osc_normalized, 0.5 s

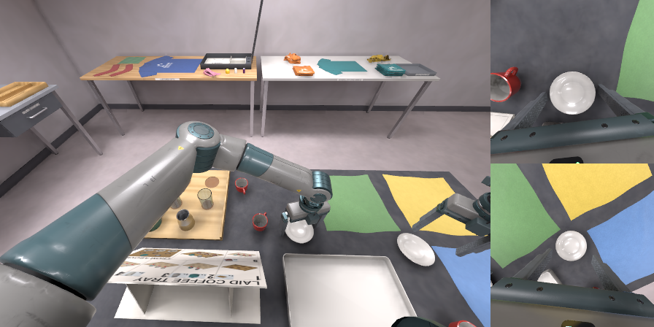R 335 -619 113, 0 0 -100, -70 -71 0, 100. L 433 -229 18, 0 0 -100, 18 -98 0, 128. Base. Camera 145 -18 681, 69 -3 -72, -5 -100 -1

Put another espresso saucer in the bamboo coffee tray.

[0.000, 0.000, 0.000, 0.000, 0.000, 0.000, -0.57, -0.001, -0.003, -0.001, 0.001, 0.003, -0.008, -0.95, 0.000, 0.000, 0.000]
